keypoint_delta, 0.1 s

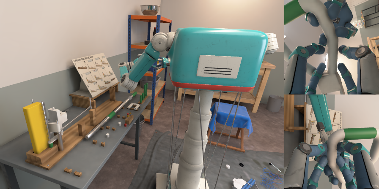R 85 248 1253, -99 12 -12, -17 -68 71, 22, tips 0 -17 122, 18 0 122, 0 18 122, -17 0 122. L 65 233 1306, 95 -28 10, 30 89 -35, 38, tips 0 26 123, 26 0 123, 0 -25 123, -26 0 123. Base. Camera 584, 2 37 93, 100 -4 0

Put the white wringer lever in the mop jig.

R500500500497489510502509489t500519489i471500481m500472481r527500482 L486501497500502500501502501t500500500i500500500m500500500r500500500 B500500500
